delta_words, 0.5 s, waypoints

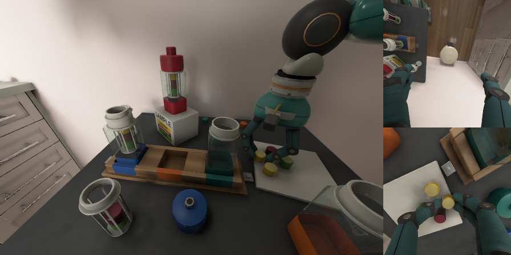R 170 220 226, -1 100 0, -78 -1 62, 21, tips 0 -19 146, 12 19 147, -12 19 147. L -399 -63 268, 0 100 1, -100 0 5, 126, tips 0 75 145, 12 -74 147, -12 -74 147. Base. Head 4 33. Camera 254, 0 55 84, 100 0 0

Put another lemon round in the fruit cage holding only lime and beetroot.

R down 1 close 19t500507498i500495498m500496499 L right 0 B500500500
